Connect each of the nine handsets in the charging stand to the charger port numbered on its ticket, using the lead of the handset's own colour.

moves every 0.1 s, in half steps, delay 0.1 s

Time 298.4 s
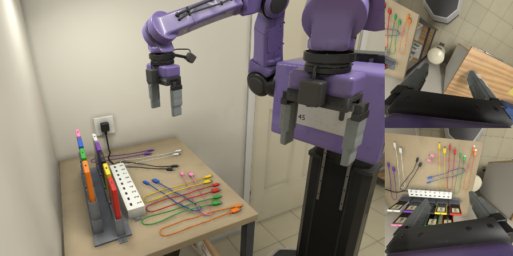C521 R479562448500600500561500420094e557488475 L545552357500600500560500420094e627497362

B500500460
L503500499 B500500467
R501500498 B500500475
L503500497 B500500483
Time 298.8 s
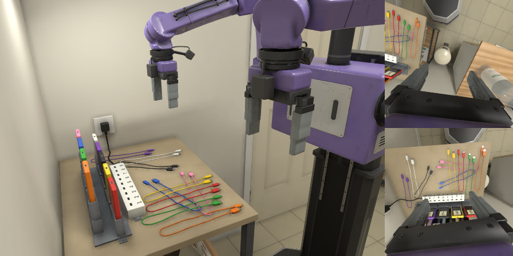C521 R478562464500600500551500414094e558488481 L533552366500600500551500414094e616497361

R502500496 B500500491
hold
R502498496
hold
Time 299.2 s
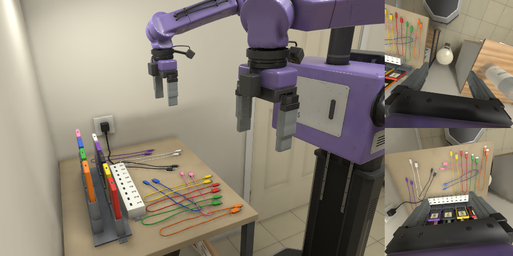C521 R478562467500600500549500413094e558488482 L531552368500600500549500413094e614497361

hold
hold
R524548499507502483460e472500514 L515492521505522509500
R547596496517502466460e444510515 L527484544511546515500
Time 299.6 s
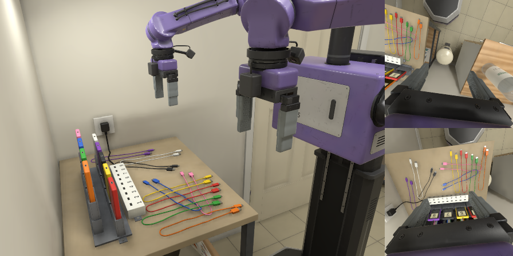C521 R478562467500600500549500413094e558488482 L531552368500600500548500412094e615497361

R565634495524502454460e421526497 L540478560514564523500
R570644493526502450469e416544473 L542476565514570528500
R572648494526502448500e405554473 L543476568514570530500
R575648493526502448500e399568472 L545478569511572531500
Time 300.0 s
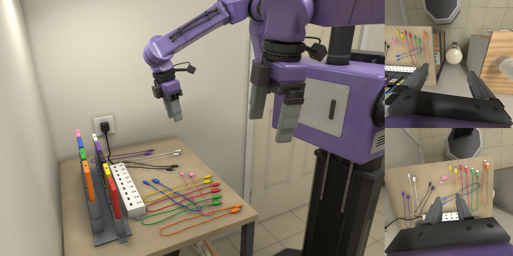C521 R488582466525596512548499412027e544494480 L537549377489599509516511402094e626501353

R574646494527502446500e397584467 L546482572507570534500
R574644494526502448500e403602457 L545490573507570535500
R570638495526502448500e408618455 L546496572503570538500
R565634495526502448500e416634458 L546500570503568540500
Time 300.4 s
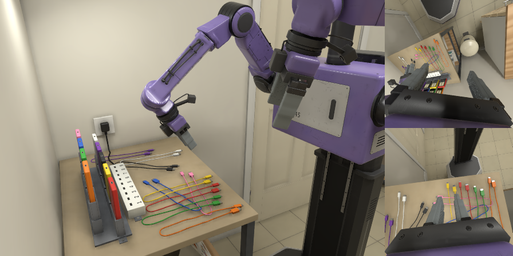C521 R500606465552581526546499411027e528509474 L544547389476595520475514404094e635509346

R556622500526502448500 L548500570500568541500
R547606502525502452500 L545502569498562540500
R530572506519502467500 L533500551498544530500
L518500529499524517500
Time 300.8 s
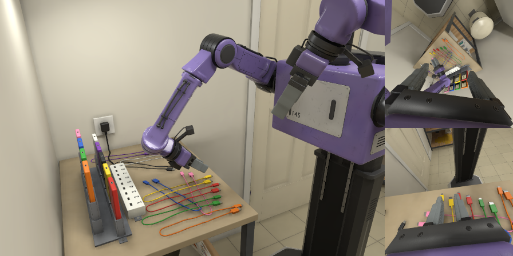C521 R508626465573559536545499411027e517532470 L551547400464588530440503420094e642517341

R506514502
R503504499501500498500
hold
R500500500
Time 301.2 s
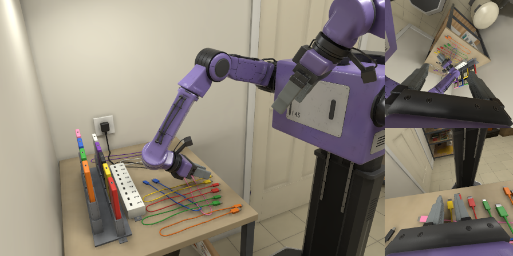C521 R510629465575554538545500411027e516534469 L553547402462586533435500424094e643518341

hold
hold
hold
R501522503498502506500
R505544504496502509500
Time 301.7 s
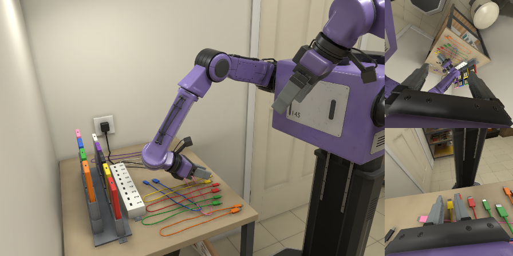C521 R510629465575554537545500411027e516535469 L553547402462586533435500424094e643518341

R505548504
R505536504
R501520503
R502510501499500502473
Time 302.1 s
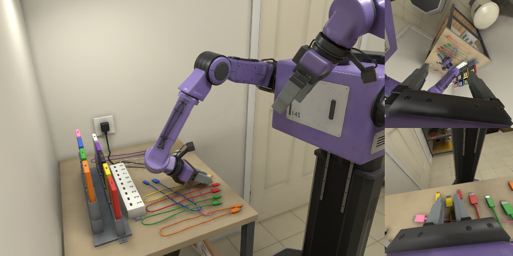C521 R510635466574557536544500410027e515537469 L553547402462586533435500424094e643518341

hold
hold
hold
R500496500
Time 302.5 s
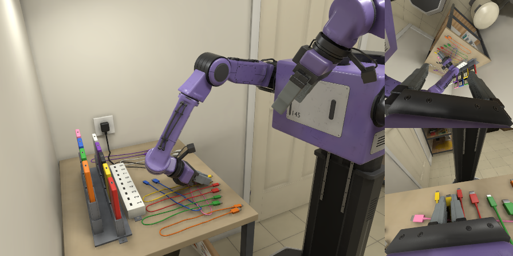C521 R510636466574557536544500410015e515537469 L553547402462586533435500424094e643518341

R498478499
R494456498498500504500
R486438496491500520500 L502500501
R476430496482500538500
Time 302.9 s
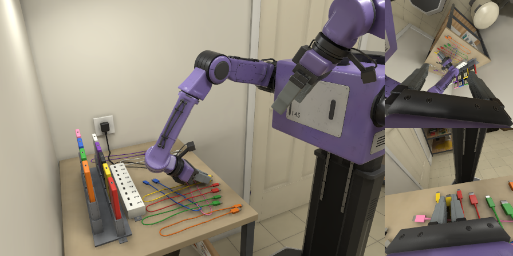C521 R510632466573559535544500410015e517532469 L553547402462586533435500424094e643518341

R453434493476500551500
R429442494474500556500e558398512
R402454491473500558500
R381464489472500560500
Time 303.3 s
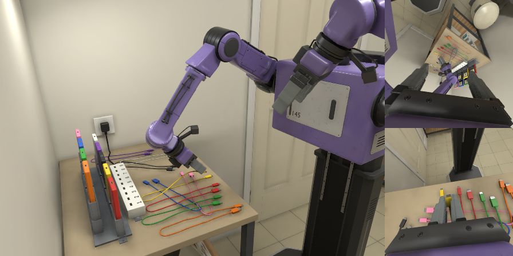C521 R502622465554580526544500410015e525514471 L553547402462586533435500424094e643518341

R368472488474500561500
R362474487472500560500
R359478488472502560500 L500500500
R359480488472502562500
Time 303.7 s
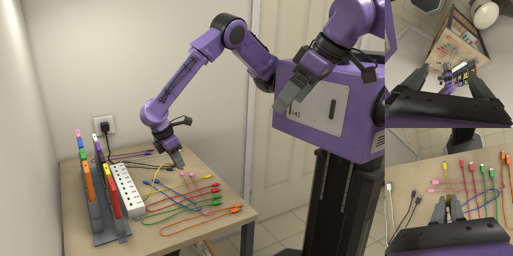C521 R481617462524596512543501410015e528508475 L553547402462586533435500424094e643518341

R358484487472502562500
R358488486472500562500
R365494484472500562500
R374502484472500562500
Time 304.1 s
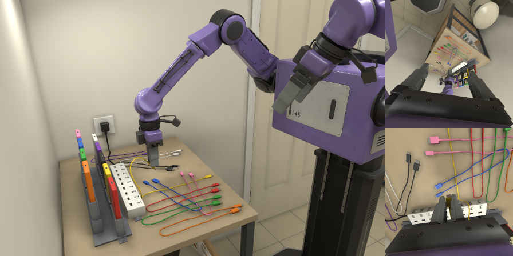C521 R458615460491600496543500410015e526507479 L553547402462586533435500424094e643518341

R395516482472502562500
R416530484473502558500
R443540487479502545500
R465544491486502529500
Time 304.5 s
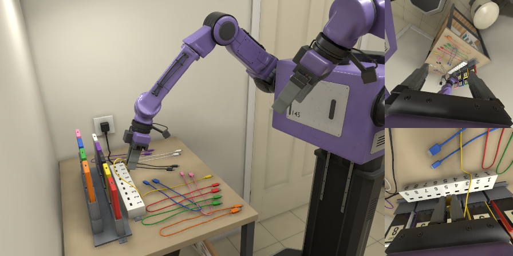C521 R442618457460590482542500409015e520510486 L553547402462586533435500424094e643518341

R483536493
hold
R499510497
hold
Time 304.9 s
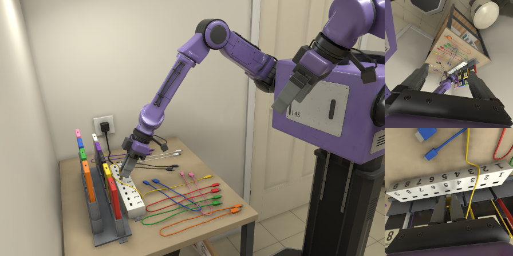C521 R438623456452585478542500409015e516513488 L553547402462586533435500424094e643518341

hold
hold
hold
hold
R500502500499500502500
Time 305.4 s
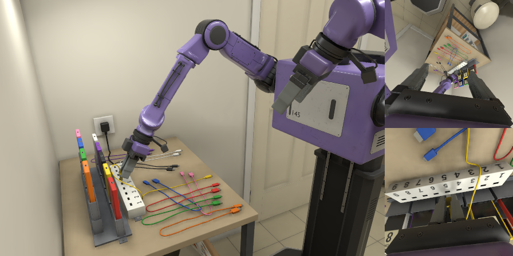C521 R438623456452585478542500409015e516513488 L553547402462586533435500424094e643518341

R499506502498500506500
R500510504497498507500
R500512504497500507500
R498512504
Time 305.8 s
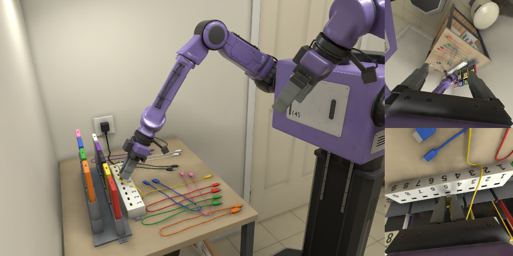C521 R438624456449583477542500409015e515514491 L553547402462586533435500424094e643518341

R499512502499500502500
R500512500
R501514498
R501516498
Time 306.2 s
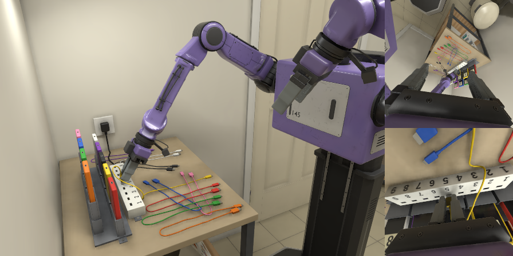C521 R438626457449582476542500409015e514515491 L553547402462586533435500424094e643518341

R500516500
R500518500
R498522499
R498522499
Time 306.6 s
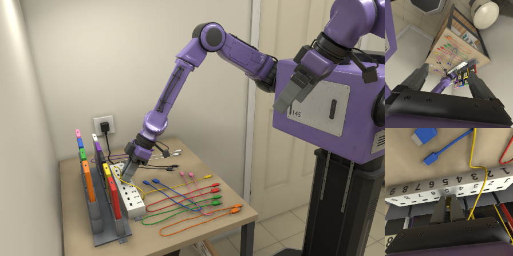C521 R438627456448582476542500409015e513516492 L553547402462586533435500424094e643518341

R498524499
R497528501
R498526499
R497504501501500498500
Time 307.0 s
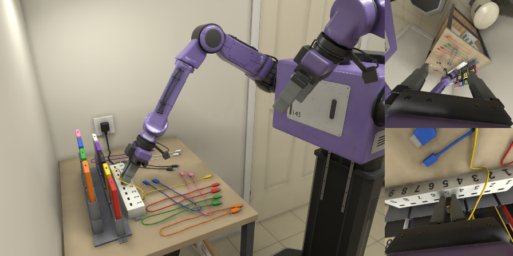C521 R438628456447581476542500409015e512517492 L554547402462586533435500424094e643518341

hold
hold
hold
hold
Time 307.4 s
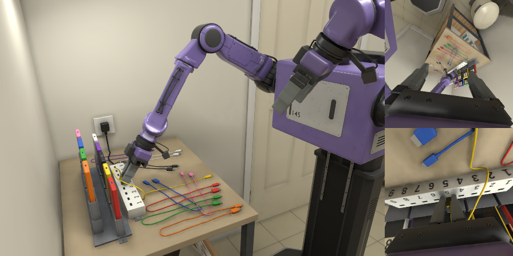C521 R438628456448582476542500409015e513516492 L553547402462586533435500424094e643518341

hold
R499506502501500498500
R499508502
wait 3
R499506502501500498510
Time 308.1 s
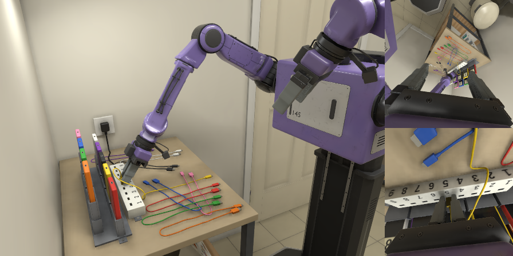C521 R438628456448582476542500409015e513516492 L553547402462586533435500424094e643518341

R503500503501500498508
R516480509
R529458512
R529460512
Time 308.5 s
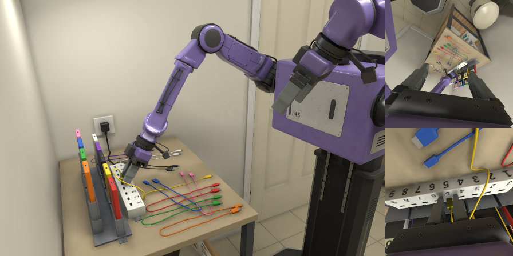C521 R439627457449582476542500409023e514513493 L552547402462586533435500424094e643518341

hold
R507492503e509490493
Re507496490
hold
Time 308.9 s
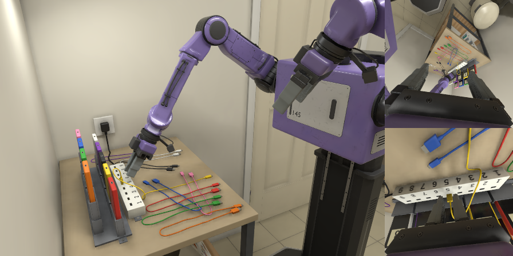C521 R443623458448582476542500409023e517510493 L553547402462586533435500424094e643518341

hold
Re505500489
hold
Re504500484
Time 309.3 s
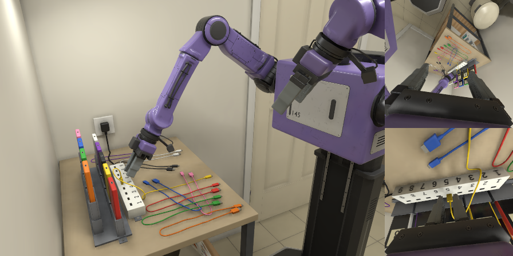C521 R443623458449582476542500409023e517510491 L553547402462586533435500424094e643518341

hold
R500500500e506500481
Re508500477
R500498500500500500504e512500471
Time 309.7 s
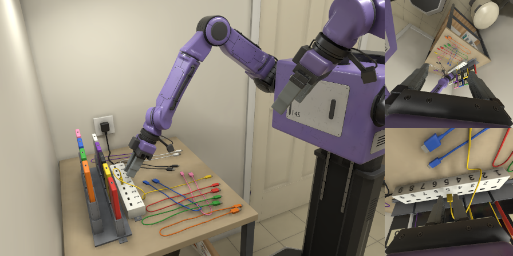C521 R442623458449582476542500409023e518510489 L553547402462586533435500424094e643518341

R511486505504498502500e524488469
R527472509512492503500e538472473
R537462516527480507500
R541462515543468512500
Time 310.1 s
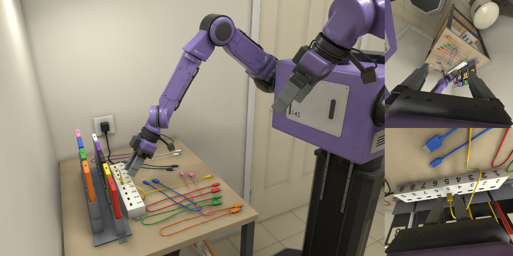C521 R445620459448583478544504411027e523507484 L553547402462586533435500424094e643518341

R539466515554460512500
R538470514561456511500
R536478513561454509500
R535484515563454505500
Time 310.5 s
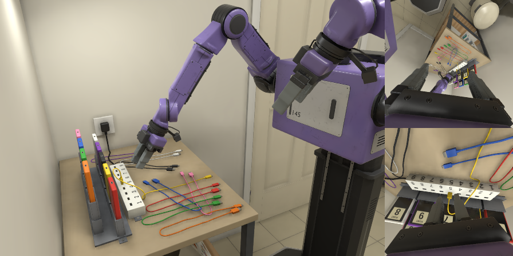C521 R451615462446584491561531428027e531502480 L553547402462586533435500424094e643518341

R535496515562454502500
R534508512563454501500
R534522512564454499500e495510491
R532530511563454494500e488518486
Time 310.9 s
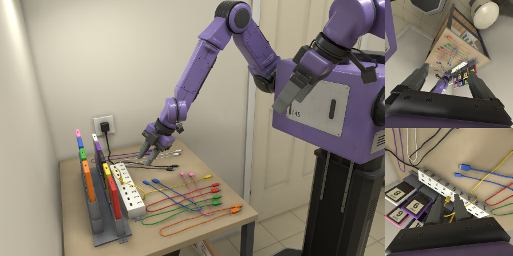C521 R457614464445583506576553461027e532501481 L553547402462586533435500424094e643518341

R532534511562454492500e485522485
R532534511563456490500e486526477
R529534512562456487500
R526532511563456485500
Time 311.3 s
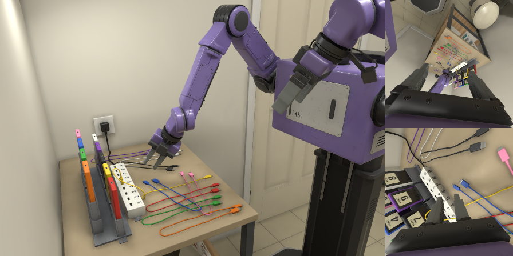C521 R462619466445581521583556502027e530505478 L553547402462586533435500424094e643518341

R518530510562458481500
R511528509561458478500
R504528510560460476500
R501528509561460474500
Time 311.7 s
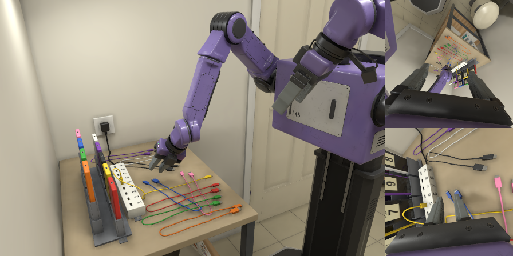C521 R465624467446576536583540540027e526510474 L553547402462586533435500424094e643518341

R498526510559460473500
R499524508558462470500
R499518506544472478500
R500512504528484486500
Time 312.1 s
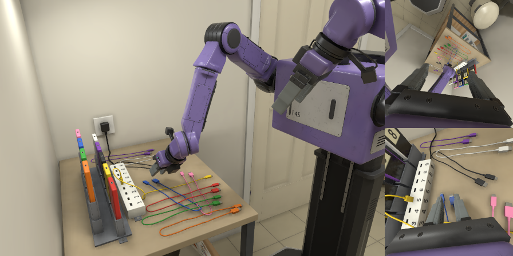C521 R464628469448570549575510566027e522518472 L553547402462586533435500424094e643518341

hold
hold
hold
hold
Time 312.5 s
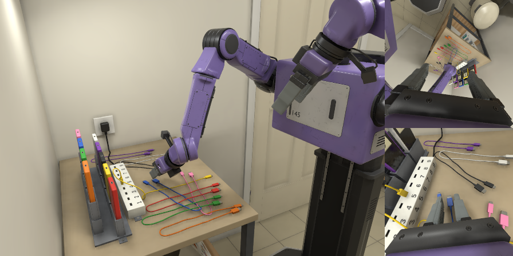C521 R464629469449568552572501570027e522519471 L553547402462586533435500424094e643518341

R498522504e491514501
R498540506497498501500e484530496
R496546505
R497534503
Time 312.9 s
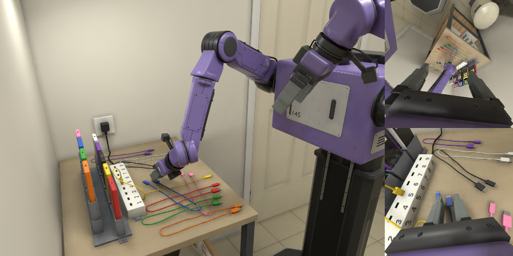C521 R464634470448568551571502570027e520523470 L553547402462586533435500424094e643518341

R497518501
R501508503500500500473
R500502500
hold
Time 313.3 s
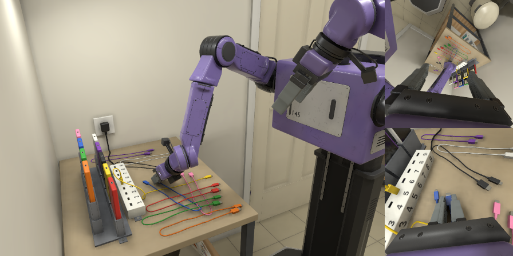C521 R464636470448568551571502570015e520524470 L553547402462586533435500424094e643518341

hold
R500498500
R501484498
R503468497495502502500
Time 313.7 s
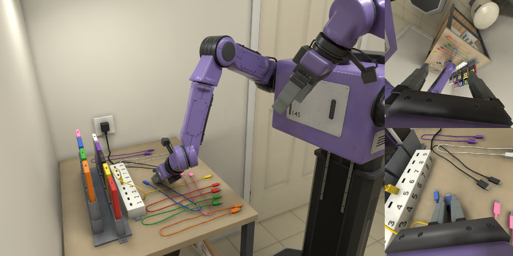C521 R464636470448569551571502570015e520524470 L553547402462586533435500424094e643518341

R504456495482510512500
R502454494465520520500
R501454494454526526500
R498456495450530526500e530444517
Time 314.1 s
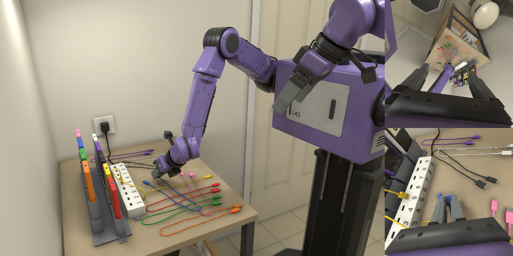C521 R464629469446571545576519563015e524516472 L553547402462586533435500424094e643518341

R496458494448532526500e529448519
R492460492446532525500e526454520
R487464486447532523500
R480466481446532520500
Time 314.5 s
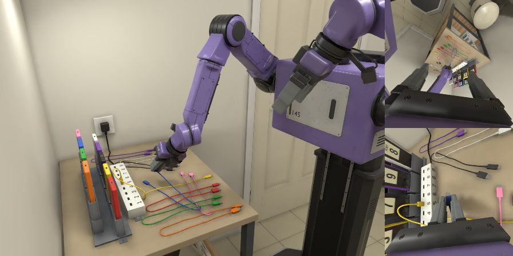C521 R463622468442575533580545539015e528508474 L553547402462586533435500424094e643518341

R473470476444534520500
R468472473443534517500
R467474471444534515500
R465474470443534513500e505488515
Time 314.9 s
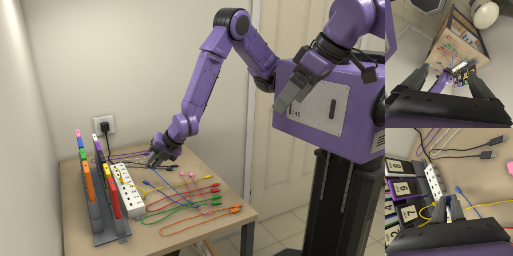C521 R459618463440577520579561506015e531505476 L553547402462586533435500424094e643518341

R463476469443534511500e501492513
R463480469442534508500e497496512
R462484467443534506500e494500508
R460486466441534505500e491502507
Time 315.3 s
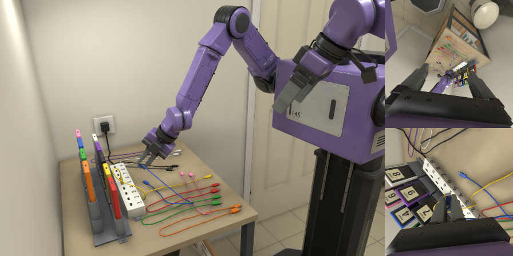C521 R453614458438578507574561471015e531504478 L553547402462586533435500424094e643518341

R462492467442534504500
R463496469441536501500
R469504476442536497500
R473510478441534495500
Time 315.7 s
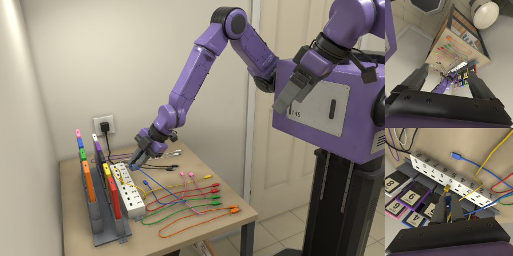C521 R447614453437578494564547439015e527505481 L553547402462586533435500424094e643518341

R477516482441534495500
R478522484440534492500
R482524486441534490500
R483526489444532489500
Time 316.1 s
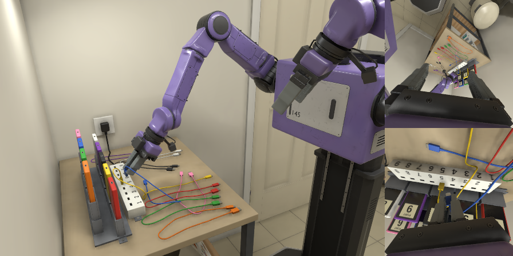C521 R443617450439577481552520417015e515510498 L553547402462586533435500424094e643518340

R487528490456526492500
R489530495472516495500
R494524498486508498500
R498516499
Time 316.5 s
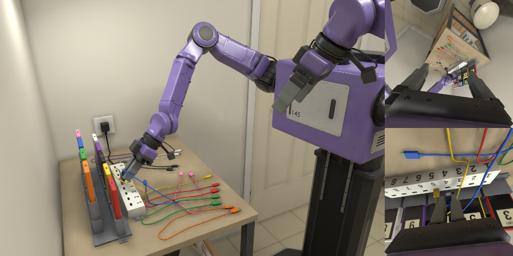C521 R441622449439574473542501409015e508519510 L553547402462586533435500424094e643518341

hold
R500502500498500499500
R500500500
hold
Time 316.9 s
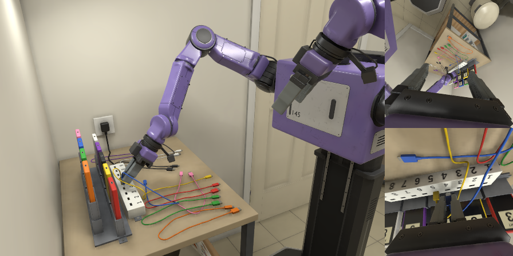C521 R441623449439574472541500409015e508520511 L553547402462586533435500424094e643518341

hold
R500502500
R500506500499500502500
R500508500500498504500
R500510500
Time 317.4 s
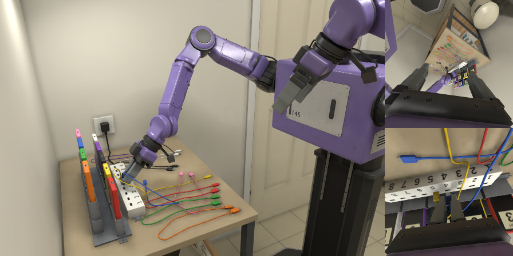C521 R441623449439574472542500409015e507521512 L553547402462586533435500424094e643518341

R500512500
R500514500
R500514500
R500514500
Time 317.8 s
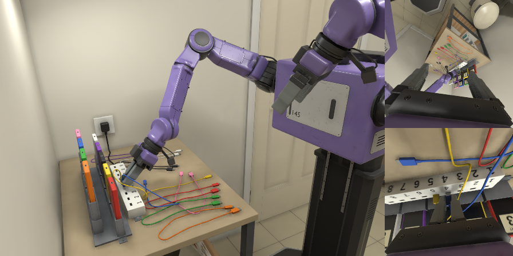C521 R441625449438573471542501409015e506523512 L553547402462586533435500424094e643518341

R500516500
R500518500
R500520500
R500522500
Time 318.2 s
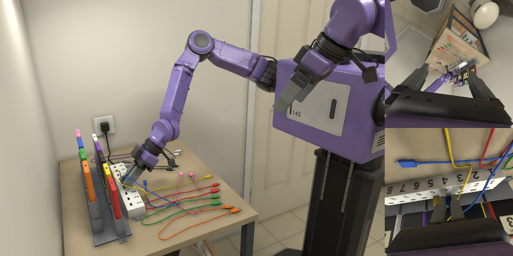C521 R441626449437572471542501409015e505525513 L553547402462586533435500424094e643518341

R500524500
R500526500
R500528500
R500524500
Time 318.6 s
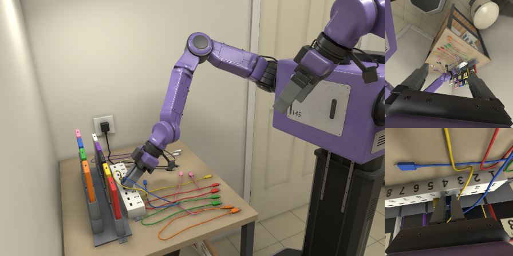C521 R441628449437572471542501409015e505527513 L553547402462586533435500424094e643518341

R500528500
R500530500500500494500
R496504498501500498500
R498504499502500496500
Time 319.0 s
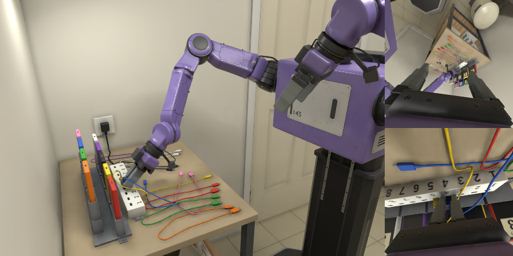C521 R441628449436571471542501409015e505528514 L554547403461586533435500424094e643518341

hold
hold
hold
hold
